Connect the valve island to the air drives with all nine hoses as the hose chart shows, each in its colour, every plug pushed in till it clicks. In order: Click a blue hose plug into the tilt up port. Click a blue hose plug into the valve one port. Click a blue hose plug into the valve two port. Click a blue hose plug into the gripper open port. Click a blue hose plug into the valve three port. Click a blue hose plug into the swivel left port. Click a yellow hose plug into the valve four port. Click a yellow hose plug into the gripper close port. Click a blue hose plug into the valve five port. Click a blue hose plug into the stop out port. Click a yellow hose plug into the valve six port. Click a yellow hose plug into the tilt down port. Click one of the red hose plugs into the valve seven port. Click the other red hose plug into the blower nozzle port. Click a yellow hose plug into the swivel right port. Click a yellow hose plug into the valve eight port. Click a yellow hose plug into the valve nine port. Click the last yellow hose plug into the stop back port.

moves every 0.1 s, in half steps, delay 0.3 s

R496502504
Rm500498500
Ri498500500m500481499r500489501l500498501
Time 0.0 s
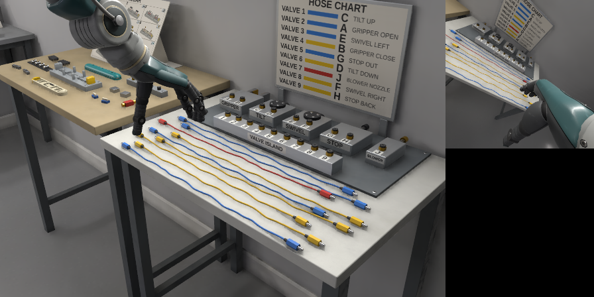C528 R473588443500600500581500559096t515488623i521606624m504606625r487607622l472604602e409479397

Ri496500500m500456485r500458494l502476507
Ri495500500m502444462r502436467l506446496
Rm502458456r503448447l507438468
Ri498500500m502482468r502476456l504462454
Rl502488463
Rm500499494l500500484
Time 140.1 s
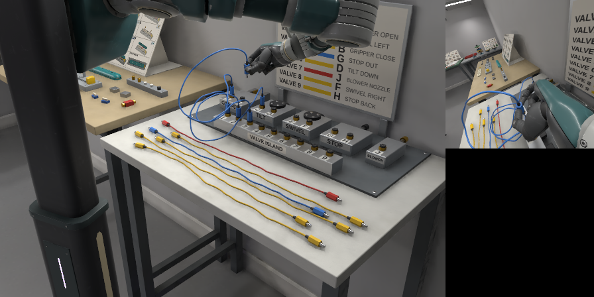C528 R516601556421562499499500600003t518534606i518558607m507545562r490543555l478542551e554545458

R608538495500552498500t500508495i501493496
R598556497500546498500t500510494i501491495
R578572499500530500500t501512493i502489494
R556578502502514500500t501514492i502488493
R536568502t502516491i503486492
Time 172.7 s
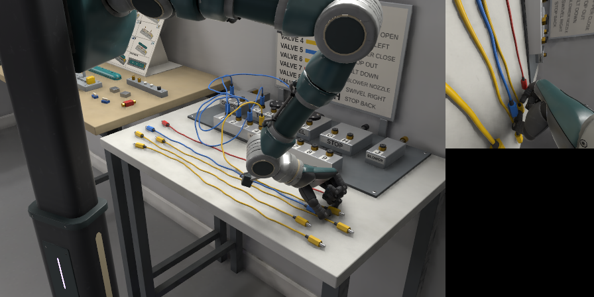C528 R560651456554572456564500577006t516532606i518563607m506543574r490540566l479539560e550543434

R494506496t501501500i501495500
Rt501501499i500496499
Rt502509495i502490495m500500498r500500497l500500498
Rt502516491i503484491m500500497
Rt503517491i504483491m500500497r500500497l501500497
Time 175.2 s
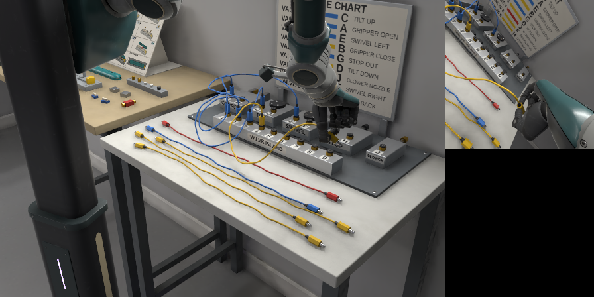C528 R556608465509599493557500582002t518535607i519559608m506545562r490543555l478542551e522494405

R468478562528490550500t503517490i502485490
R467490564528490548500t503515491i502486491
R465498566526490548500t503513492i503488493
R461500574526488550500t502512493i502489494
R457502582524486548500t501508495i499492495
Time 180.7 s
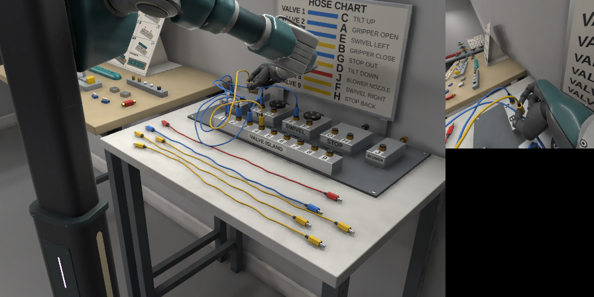C528 R516628598423564501501500600002t518535607i519559608m506545562r490543555l478542551e536570500

R500520516
R502510524
R504502530
R506496532
R506494526
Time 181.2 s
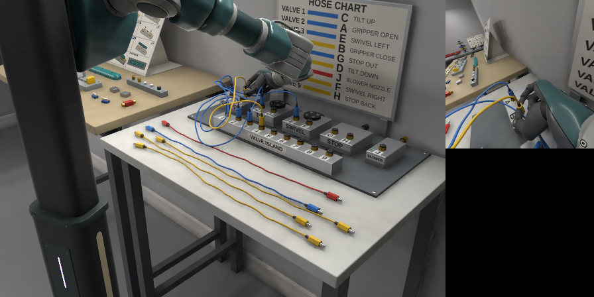C528 R514634599424565501501499600002t518535607i519559608m506545562r490543555l478542551e533573501

R504480508
R504468488498500502500
R520466480498500504500
R534472484500500506500
R536480492
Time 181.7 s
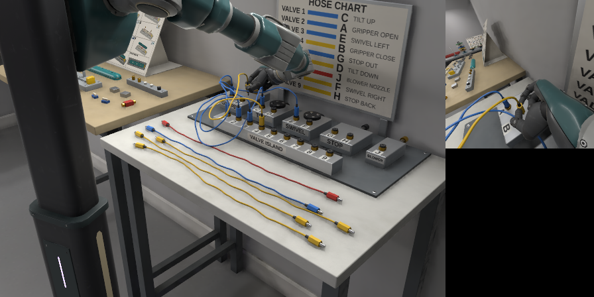C528 R516632605423564501501499600002t518535607i519559608m506545562r490543555l478542551e528572510

R530486496500500504500
R516492496
hold
hold
hold
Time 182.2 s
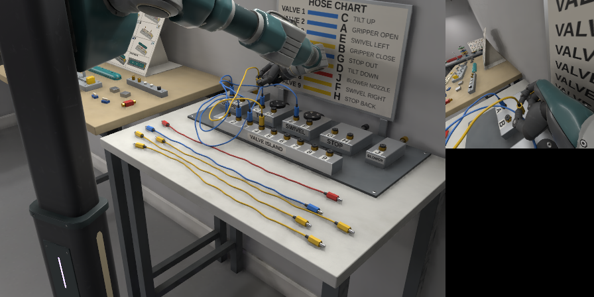C528 R525627603421561501501500600002t518535607i519559608m506545562r490543555l478542551e530569510

hold
R474502494500500496500
R452506490500500494500
R440512486500502494500
R440514488500502494500
R450518492
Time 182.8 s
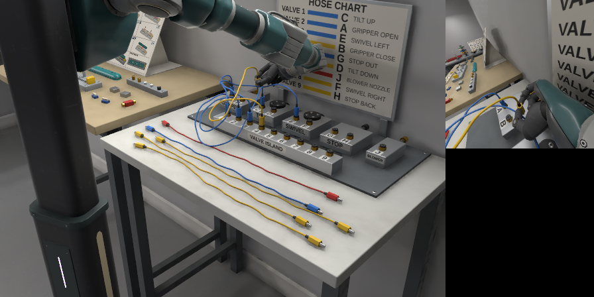C528 R524627602421562501501500600002t518535607i519559608m506545562r490543555l478542551e531569508

R468518496500500498500
R482512498
hold
hold
hold
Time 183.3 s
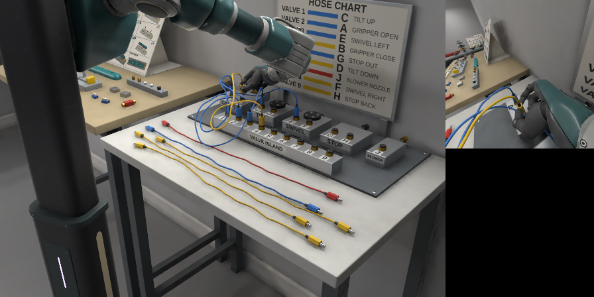C528 R511632600424565501502500600002t518535607i519559608m506545562r490543555l478542551e534572501

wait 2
R500498498
hold
R498502500
R496506502
R494508502
R496508500
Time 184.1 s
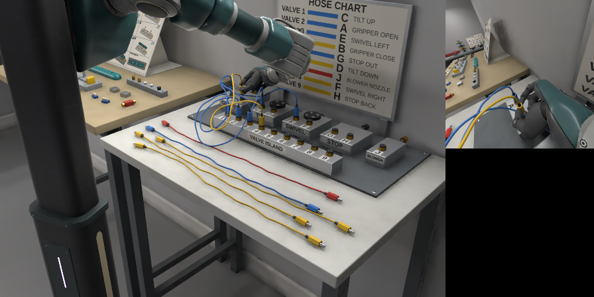C528 R511632600424565501501500600002t518535607i519559608m506545562r490543555l478542551e534572501

R496508498t501510495i501491495
R496510498t500511494i501490494
R498512498
R498498498500500500500t501512494i502489494
Rt501514493i503488493
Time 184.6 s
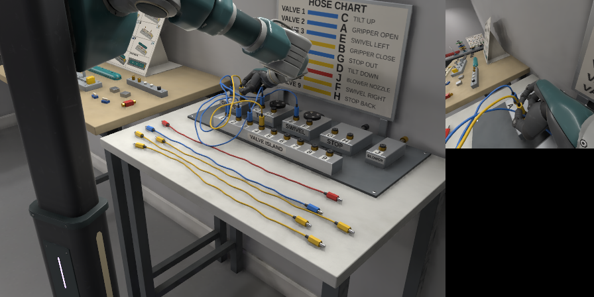C528 R511634601424565501501500600002t518535606i519558608m506545562r490543555l478542551e533573502

hold
hold
hold
hold
Rt502515492i494489493
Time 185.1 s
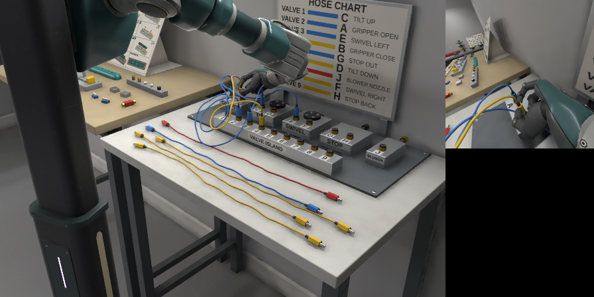C528 R511634601424565501501500600000t518535606i526556608m506545562r490543555l478542551e532573502

Rt502517491i494488492
R496496502498500500500t503519489i497484489
R500502498494500506500t504517490i502485490
R502504498492500510500
R502508498494500506500i503485491
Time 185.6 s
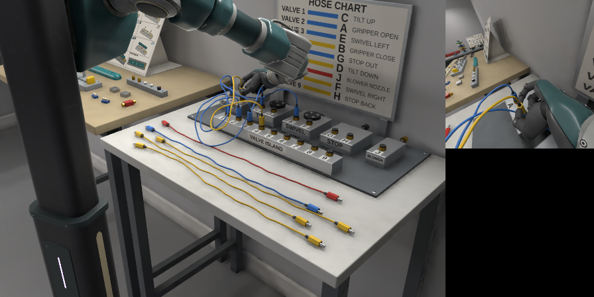C528 R511634601424565501501500600000t518536606i522557608m506545562r490543555l478542551e532573502

R500514496t504518490i504484490
R500518492t503518490
R502522490
R502524490
R502526488
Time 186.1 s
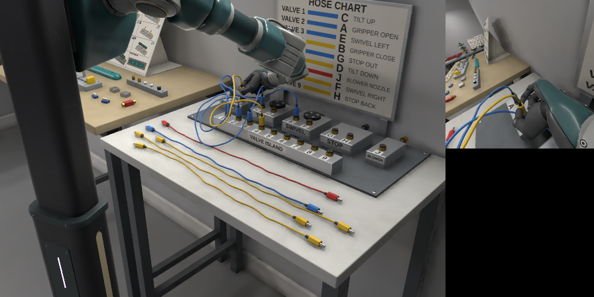C528 R510634601420561499501504600000t518536605i518558608m506545562r490543555l478542551e530573506

R502526490
R500524492
hold
hold
R502522486
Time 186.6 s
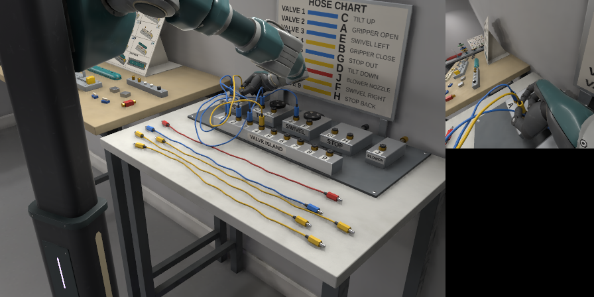C528 R511635601420561499501503600000t521537604i518558608m506545562r490543555l478542551e529574506

R502524482
R500524484
R498524488
R496524488
R494524486
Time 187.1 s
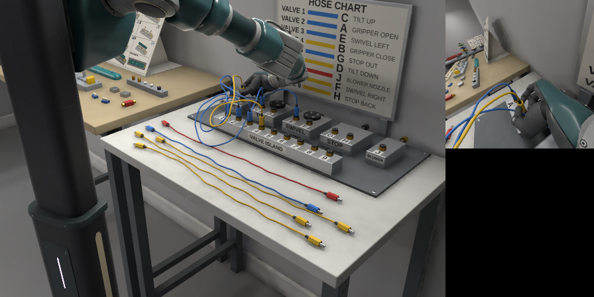C528 R511636601421561499501503600000t521538604i518559608m506545562r490543555l478542551e529574506

R496524484
R498524482
R500524486
hold
Rt500515493i504481489
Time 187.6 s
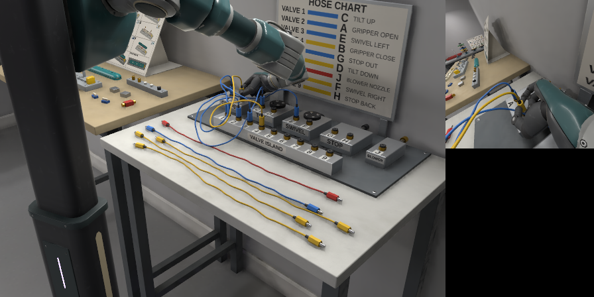C528 R510636600421561499501503600000t521538603i518559608m506545562r490543555l478542551e529575505

hold
hold
R498520490
R498524490
hold
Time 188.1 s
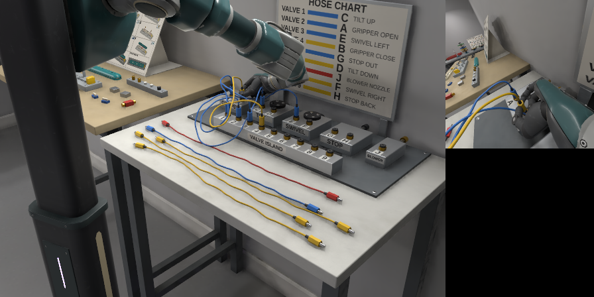C528 R510637600421561499501503600000t520539603i518560608m506545562r490543555l478542551e529575505

R500524492
hold
R498524490
hold
hold
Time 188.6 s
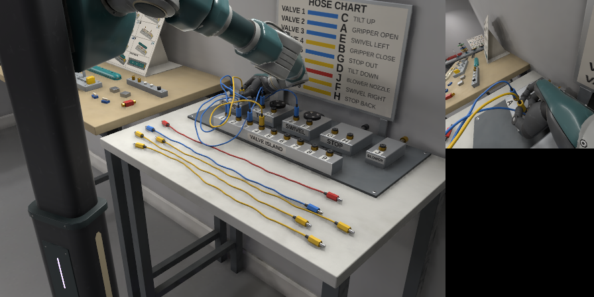C528 R511637600420561499501503600000t521538603i519559608m506545562r490543555l478542551e528575506

R498514490t499512495i502486492
R498506490t500504499i501495498
Rt500499500i499500500
R494502492t500499499i495501500
Rt500498500i498501500
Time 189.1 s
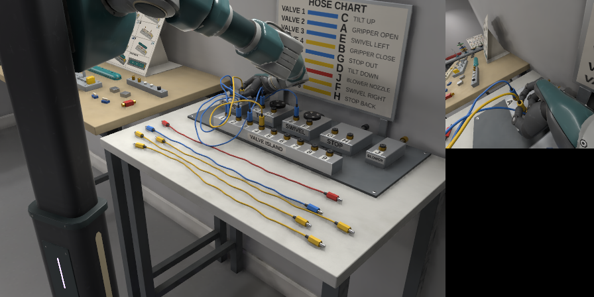C528 R511637600421561499502504600000t521538604i524559608m506545562r490543555l478542551e529575505

Rt500498500i499501499
Rt500494501i499505499m500499502r500499501l500499501
Rt498493503i498505499m500499506r500499502l501497503
Rt497494503m500500507r500498506l501497504
Rt498496501m500500506r500499504l500499505
